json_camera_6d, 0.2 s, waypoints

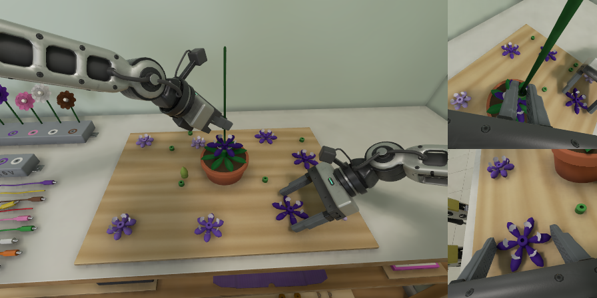R 154 135 495, -74 53 41, -7 -67 74, 82. L 0 -61 494, 62 23 75, 55 56 -62, 14. Base. Head -11 42. Camera 461, 0 -74 -67
{"right": {"position": [0.154, 0.135, 0.495], "rotation": [-0.669, -0.517, -0.534, -0.073, -0.669, 0.740], "gripper": 0.082}, "left": {"position": [0.000, -0.061, 0.494], "rotation": [0.561, -0.797, -0.224, 0.546, 0.560, -0.623], "gripper": 0.014}, "base": [0.000, 0.000, 0.000], "head": [-0.194, 0.734]}

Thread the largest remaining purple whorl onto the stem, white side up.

{"right": {"position": [0.154, 0.111, 0.473], "rotation": [-0.669, -0.519, -0.532, -0.069, -0.670, 0.739], "gripper": 0.081}, "left": {"position": [-0.001, -0.035, 0.517], "rotation": [0.562, -0.797, -0.223, 0.548, 0.560, -0.621], "gripper": 0.011}, "base": [0.000, 0.000, 0.000], "head": [-0.194, 0.734]}
